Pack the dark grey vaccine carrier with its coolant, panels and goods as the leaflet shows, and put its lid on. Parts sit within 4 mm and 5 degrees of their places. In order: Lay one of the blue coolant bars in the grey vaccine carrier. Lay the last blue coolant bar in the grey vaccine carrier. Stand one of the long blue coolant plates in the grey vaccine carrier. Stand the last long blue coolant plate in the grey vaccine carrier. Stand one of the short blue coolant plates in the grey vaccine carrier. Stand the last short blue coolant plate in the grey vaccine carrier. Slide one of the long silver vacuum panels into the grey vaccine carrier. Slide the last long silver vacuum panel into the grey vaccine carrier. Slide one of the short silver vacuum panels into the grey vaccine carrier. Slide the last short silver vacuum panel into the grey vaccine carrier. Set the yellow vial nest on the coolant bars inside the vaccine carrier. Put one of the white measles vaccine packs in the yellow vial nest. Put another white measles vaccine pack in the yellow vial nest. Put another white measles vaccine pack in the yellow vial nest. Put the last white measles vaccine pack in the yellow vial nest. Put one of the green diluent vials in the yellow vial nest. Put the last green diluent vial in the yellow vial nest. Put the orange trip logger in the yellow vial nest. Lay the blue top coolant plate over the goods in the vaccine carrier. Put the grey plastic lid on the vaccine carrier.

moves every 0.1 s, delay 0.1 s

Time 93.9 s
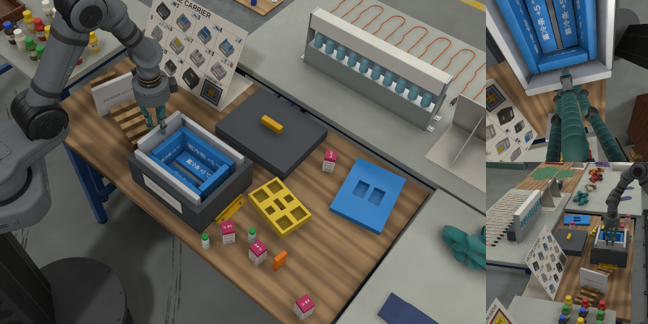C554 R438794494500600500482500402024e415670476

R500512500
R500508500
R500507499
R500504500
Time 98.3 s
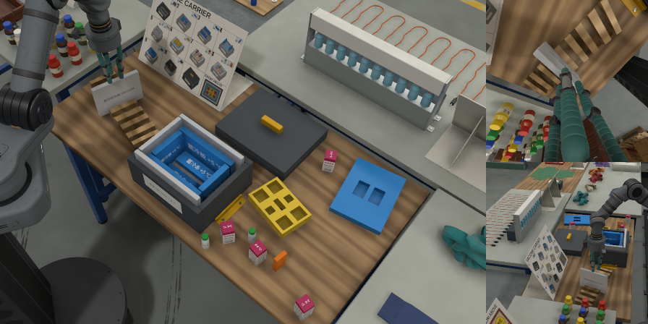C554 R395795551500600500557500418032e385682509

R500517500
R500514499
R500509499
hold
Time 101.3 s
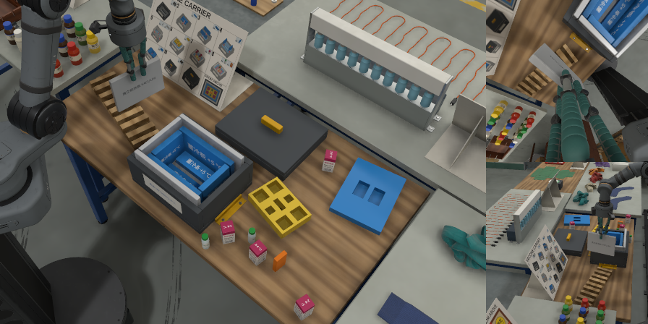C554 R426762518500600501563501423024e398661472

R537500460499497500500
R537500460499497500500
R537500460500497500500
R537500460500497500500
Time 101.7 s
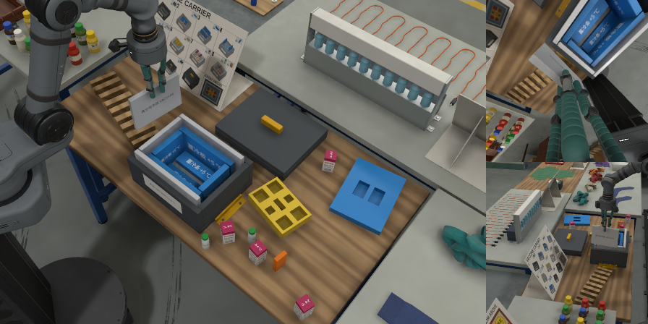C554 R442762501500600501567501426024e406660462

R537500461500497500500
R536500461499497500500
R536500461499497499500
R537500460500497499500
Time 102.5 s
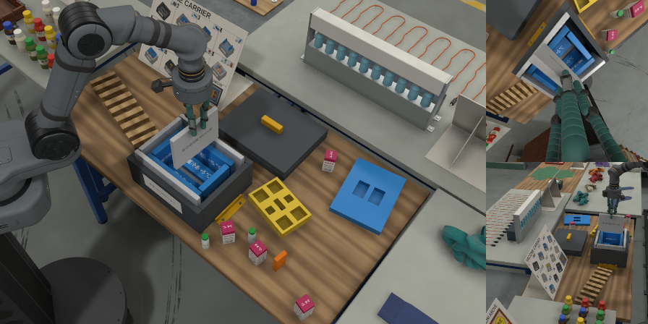C554 R474762467499600500574501432024e426664444

R531500467499497499500
R524500475
R515500484500499499500
R507499492
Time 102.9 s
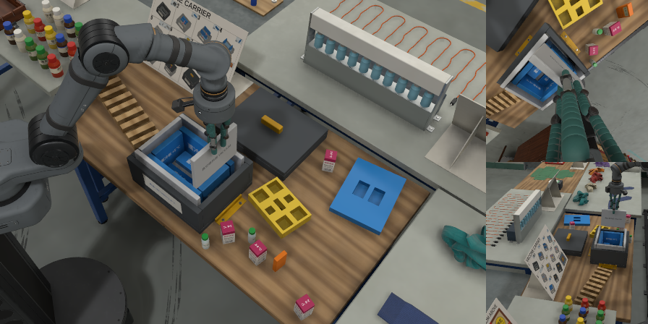C554 R486762454500600500576500435024e433668438

hold
hold
hold
R500506501
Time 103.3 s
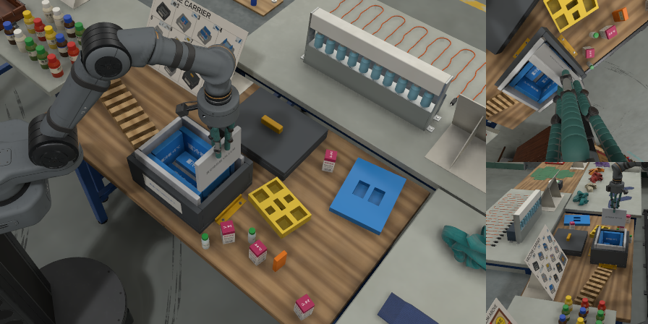C554 R487762453500600500576500435024e433668438

R500511501
R500512501
R500511500
R500513499
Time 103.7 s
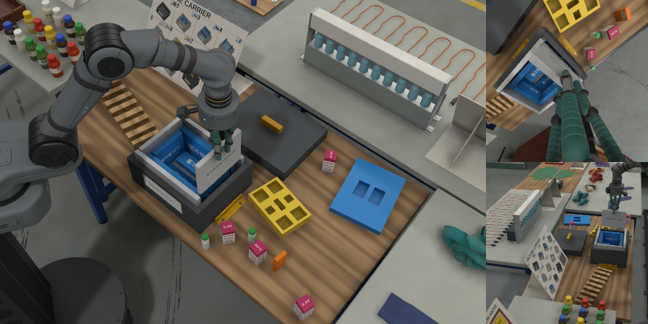C554 R487766453500600500576500435024e435669439

R500516500
R500521501
R499527500
R500529500
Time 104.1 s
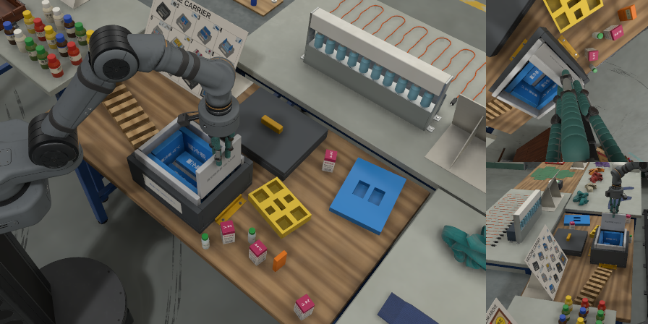C554 R487774453500600500576500435024e438672440

R500530500
R500529500
R500529500
R500528500
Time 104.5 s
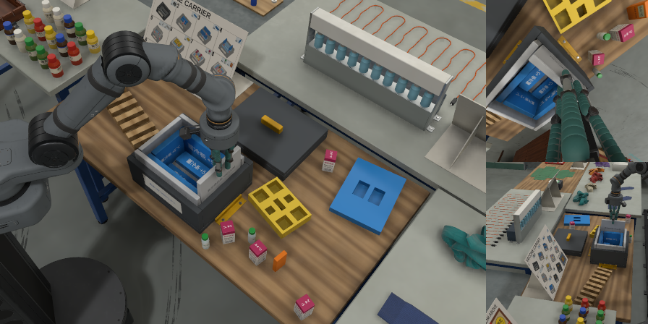C554 R487787453500600500576500435024e443677441

R499526500
R500519500
R500512500
R500508500
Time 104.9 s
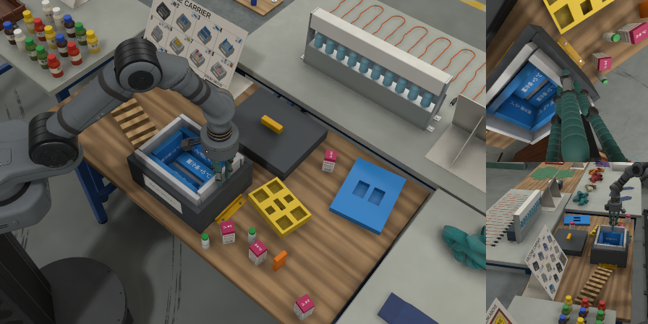C554 R487797453500600500576500435024e447681442

R500507500
R500504500
hold
hold
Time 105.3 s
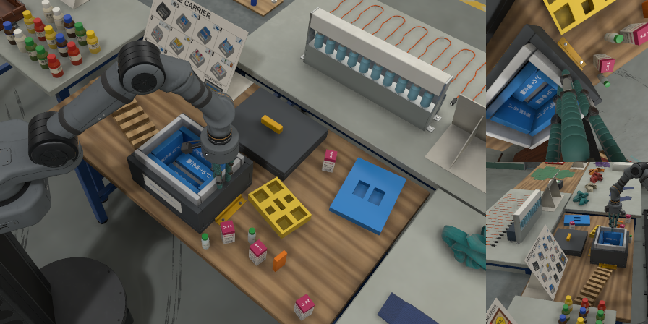C554 R487799453500600500576500435024e448682442

R500502500500500500510
R500502500500500500505
hold
hold
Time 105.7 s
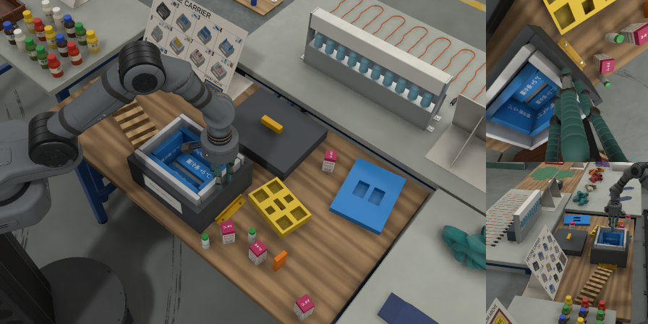C554 R487800453500600500576500435029e448683442

R500495500
R500487500
R500481500
R499478500
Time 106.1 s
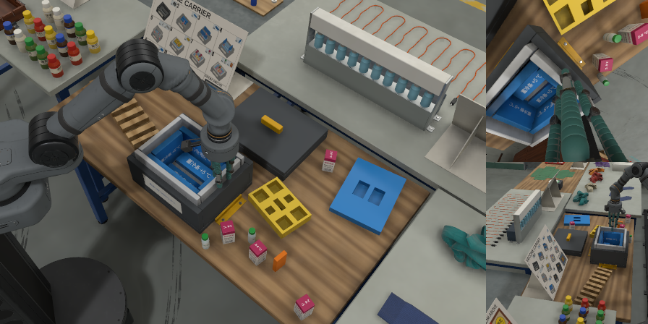C554 R487795453501600500576500435029e446680442

R499481500500504500500
R498489500499511500500
R498496499499519501503
R498498500500524501500
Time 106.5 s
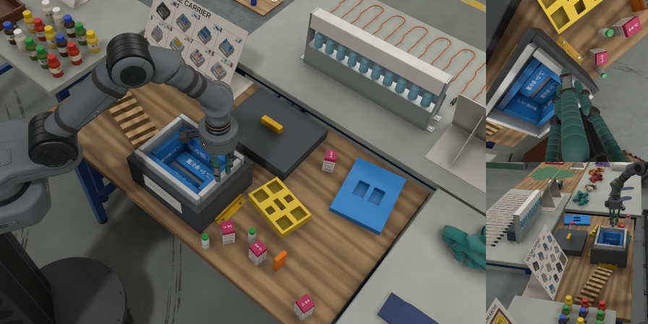C554 R486789453500600499565499424031e443677442

R498498500500527500503
R497499500500528500500
R497499500500528500500
R497499500500527500500
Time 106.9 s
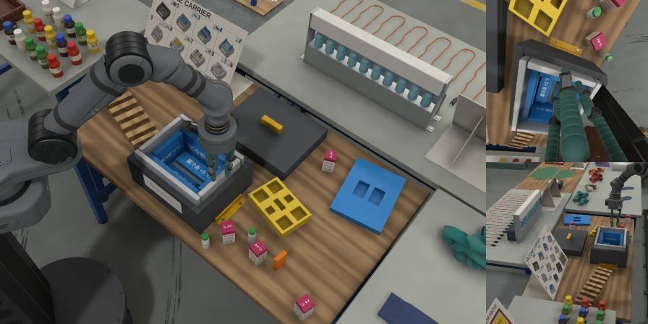C554 R485789453500600500529500404034e442676442

R498499499500521500500
R499500499500510500500
hold
R500501500500500500500
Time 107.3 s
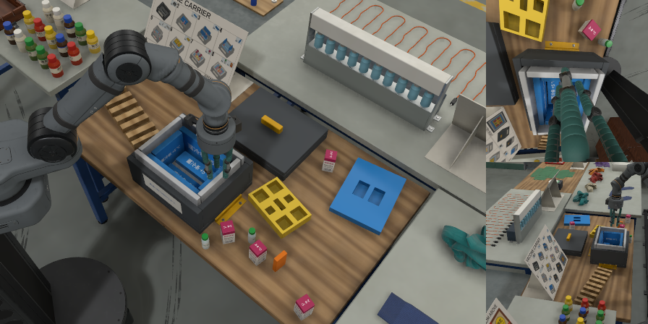C554 R485789453500600500510500401034e441676443

hold
hold
B501499501
B503495504
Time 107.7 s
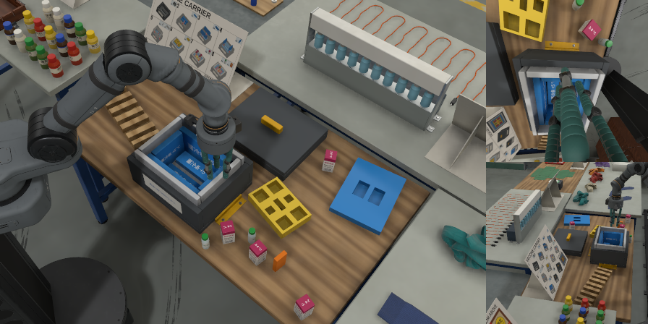C554 R485789453500600500510500401034e442676443

B507488509
B512480514
B516472520
B519465525
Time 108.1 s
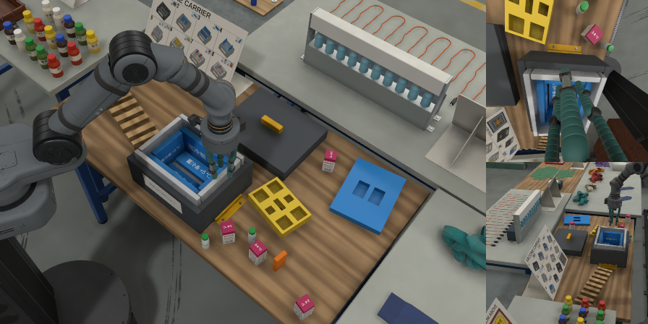C554 R490789453500600500514500401034e447676441

B521458529
B523453532
B525447536
R501500500 B526442539
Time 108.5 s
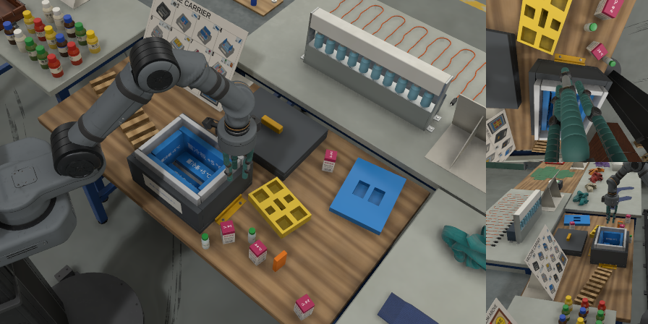C554 R501789451500600500524500403034e460676436

B526438541
B524435543
B522433544
B521432544
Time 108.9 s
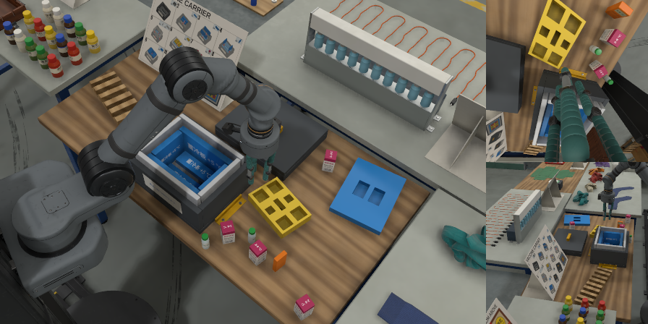C554 R515789449500600500536500407034e476676428

B518432543
B515434541
B513437539
B510441537
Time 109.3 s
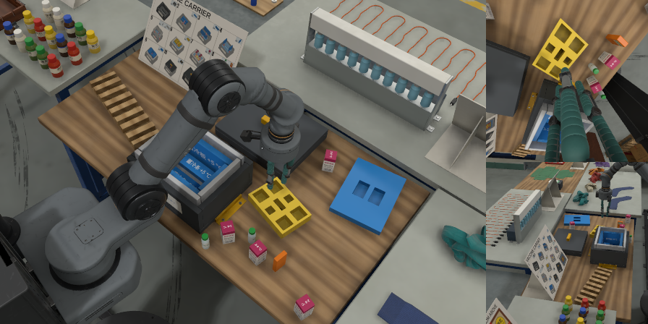C554 R527789445500600500547500412034e491676420

B507446534
B505452531
B503459526
B502466521
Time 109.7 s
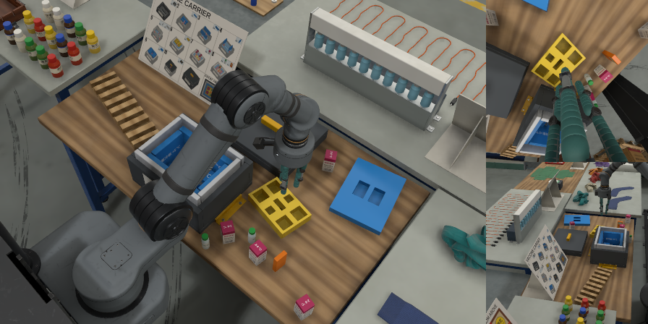C554 R534789442500600500555500417034e501676413

B501474516
B500483511
B500492506
hold
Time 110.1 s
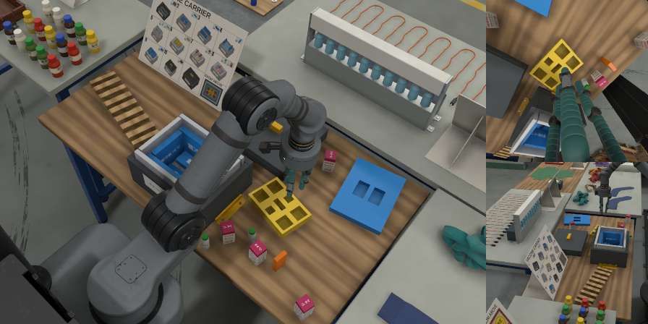C554 R537789440500600500558500419034e504676410

hold
hold
hold
hold
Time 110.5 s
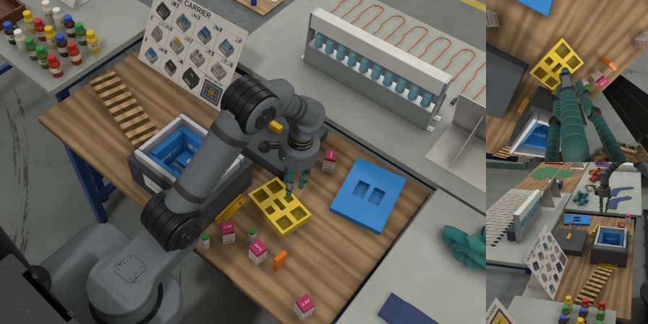C554 R536789440500600500558500419034e504676411

hold
R500502500
R500509500
R499519500
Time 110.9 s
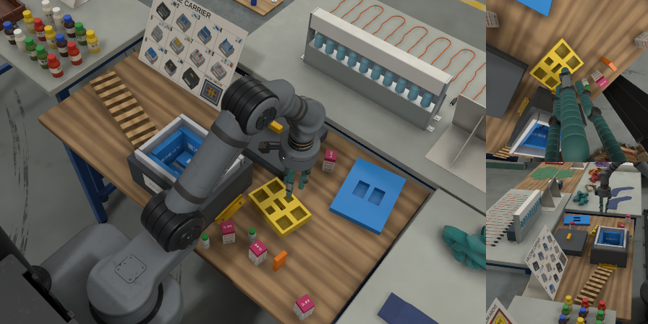C554 R536790440500600500558500419034e505677411

R499532501
R499543501
R499548501
R500547501
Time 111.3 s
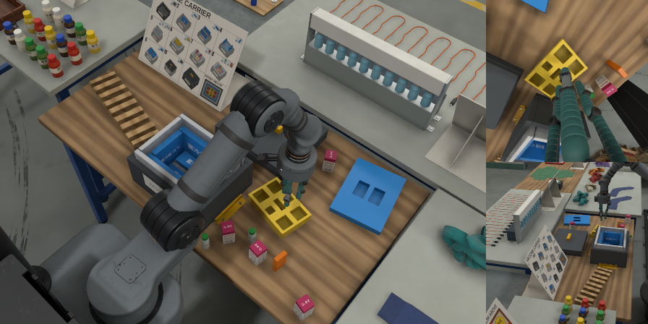C554 R536807441499600499558500419034e510686417

R500539501501499499500
R499527501
R499513501
hold
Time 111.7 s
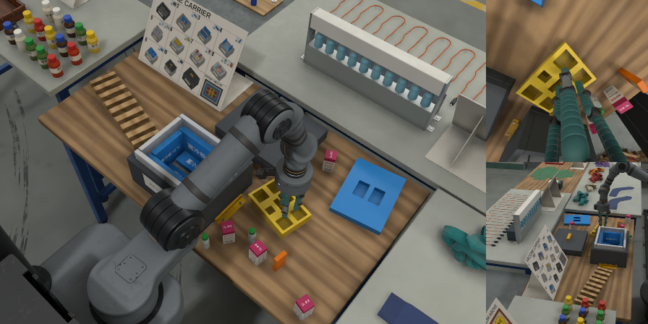C554 R536820441500600500559500419034e514695420

R500500500
hold
R500501500
R500505500
R501510500
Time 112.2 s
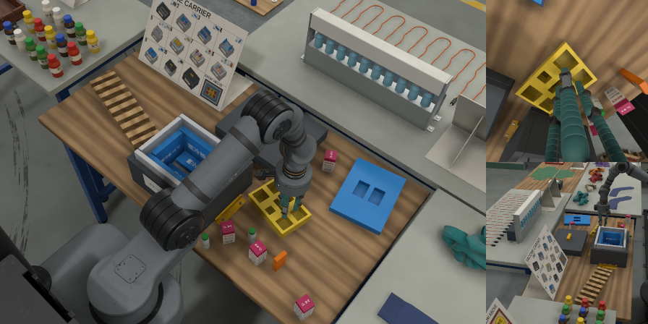C554 R536820441500600500559500419034e514696420

R501513500
R500513500
R500513500
R500511500
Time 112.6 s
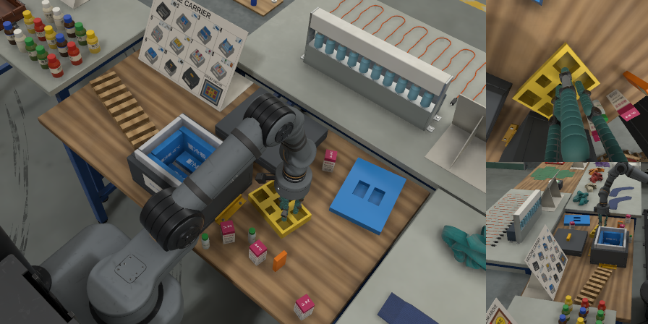C554 R536825441500600500559500419034e515700422

R500506500
R500502500
hold
R500500500500500500488
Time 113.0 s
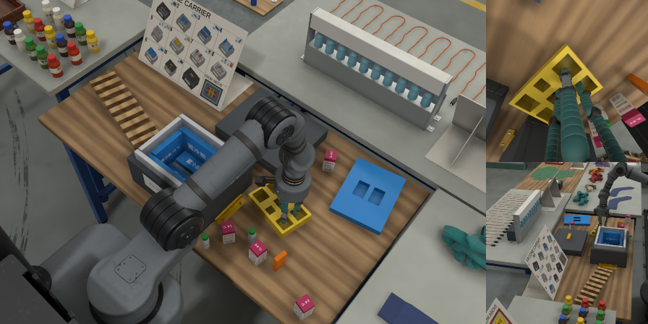C554 R536828441500600500559500419034e516702422

hold
hold
hold
hold
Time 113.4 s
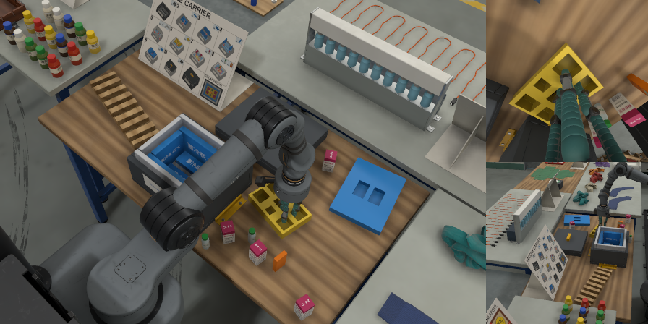C554 R536828441500600500559500419027e516702422

hold
R500500500500500500494
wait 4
R500490500
R500478500
R500464500
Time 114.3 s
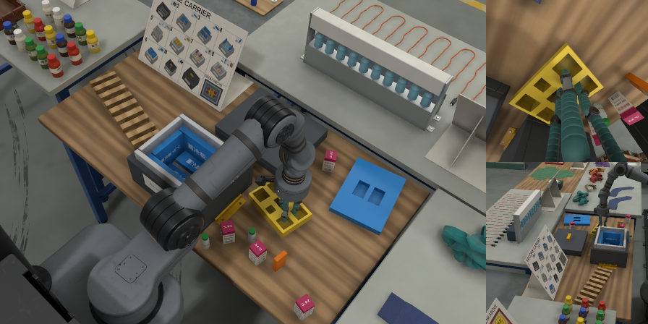C554 R536823441501600501559500419027e515698421

R499455500
R498450500
R495448501
R489449504
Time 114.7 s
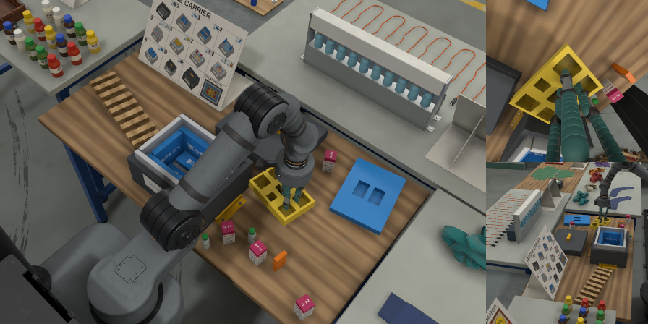C554 R535803441501600501559500419027e508683415

R484451507
R475456510
R468462512499498501500
R460472515499495500500
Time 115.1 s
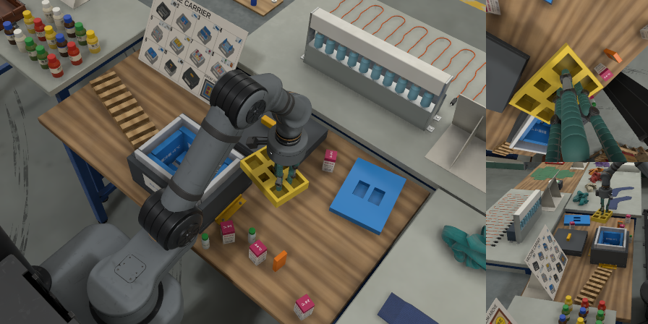C554 R525784445501600501560500420027e495671412

R455482518500494500500
R451491520500494501500
R451498519500494501500
R451504519500494501500
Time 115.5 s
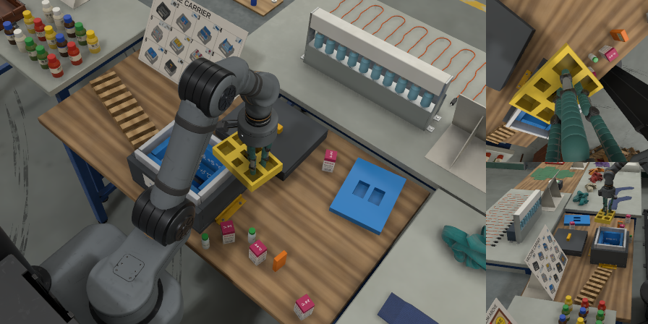C554 R505779453501600500567500426027e481667415

R451507519500495501500
R451508519500495500500
R451509519500495500500
R454508518500495500500
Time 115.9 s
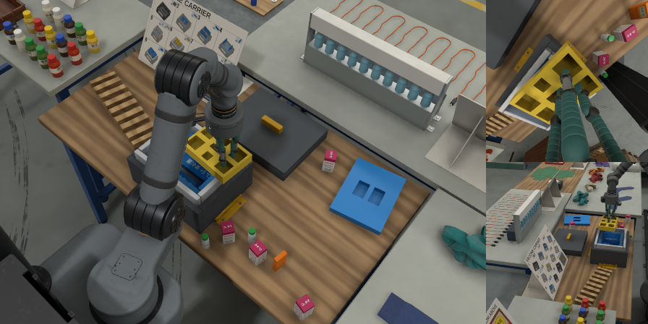C554 R484782461501600500572500431027e469667422

R458507517500496501500
R467506513501497501500
R477504509501497501500
R489502504
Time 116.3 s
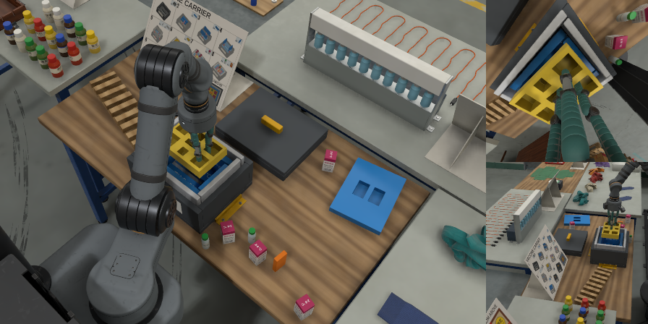C554 R469785467500600500576500435027e460669426

hold
hold
hold
R500508500
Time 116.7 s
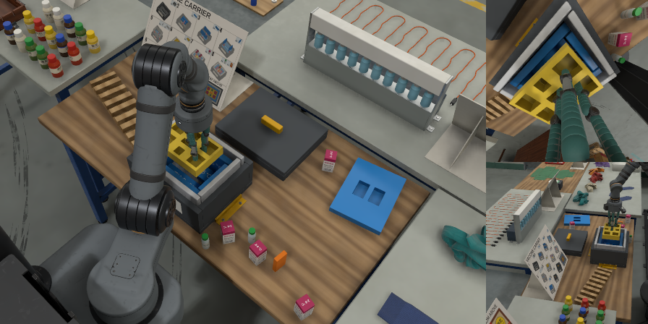C554 R469785467500600501576501435027e460669427

R499517500
R500522501
R500521501
R500517500
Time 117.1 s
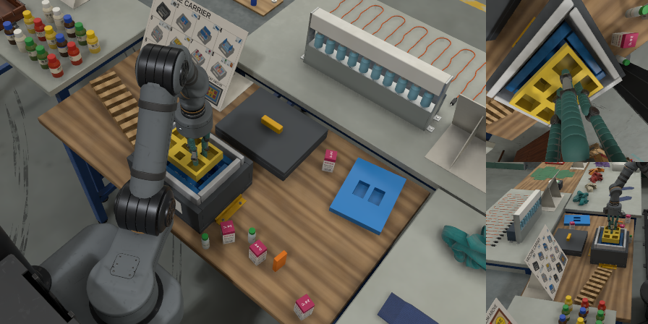C554 R469794467500600500576500435027e461673432

R500513499
R500514500
R500517500
R500523500
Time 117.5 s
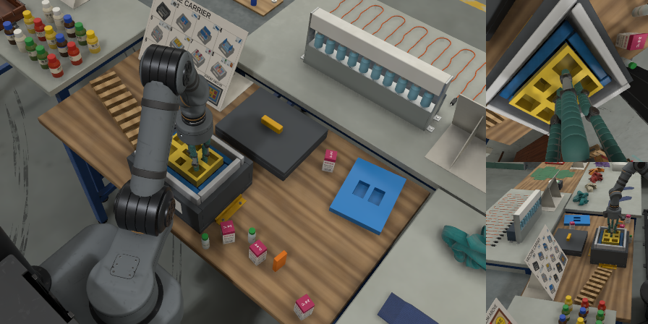C554 R469800467500600500576500435027e462677436

R500527500
R500528500
R500526500
R500520500
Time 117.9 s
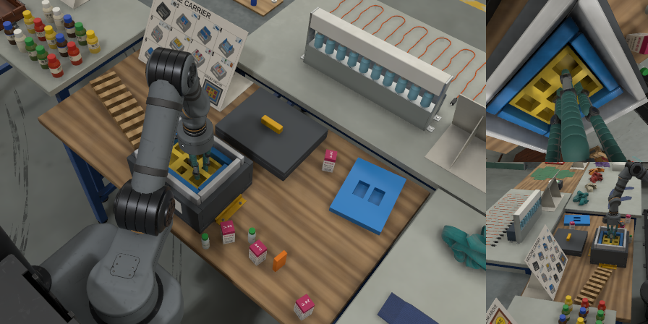C554 R469812467500600500576500435027e463685442

R500513500
R500508500
R500507500
hold
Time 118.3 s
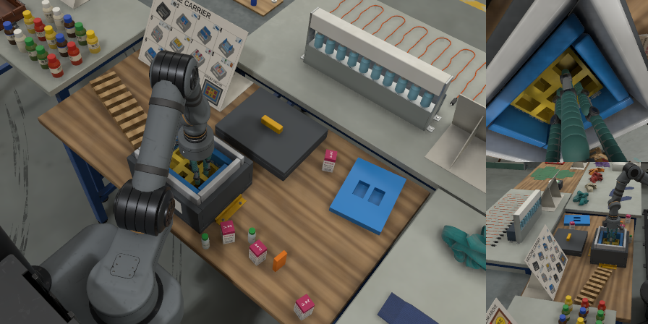C554 R469817467500600500576500435027e464689444

hold
hold
R500500500500500500510
R500500500500500500504
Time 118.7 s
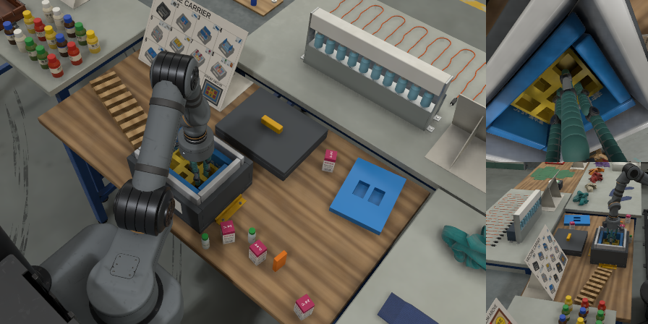C554 R469817467500600501576500435029e464689444

R500499500
R500492500
R500484500
R500477500
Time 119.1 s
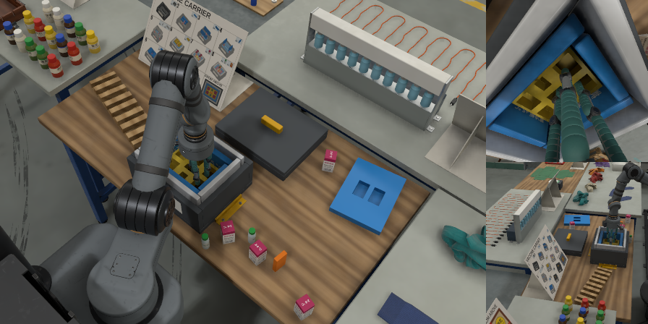C554 R469814467500600501576501435031e464686443

R501471500
R506462501
R513456501
R524457503501500499500
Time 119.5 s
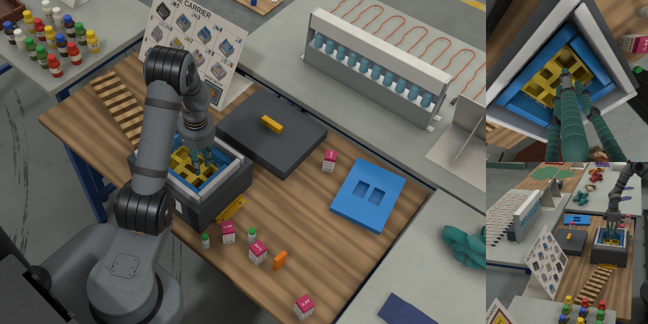C554 R471798468500600501576501435031e464676434

R535463505504501499503
R545474507506501499500
R551485507507501499504
R554494508507501498500
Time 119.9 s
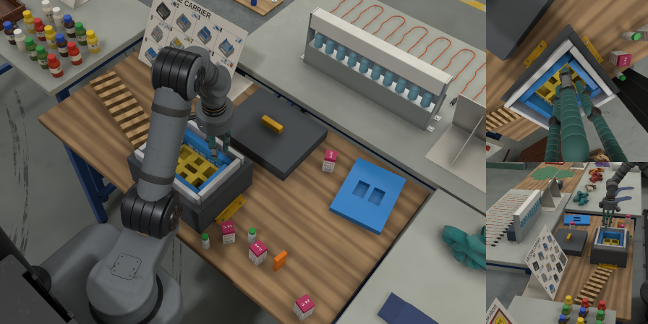C554 R489786470502600509576505435036e473671425

R555498508507501498504
R554500508507500498500
R554499508507501498504
R554499507507501498500
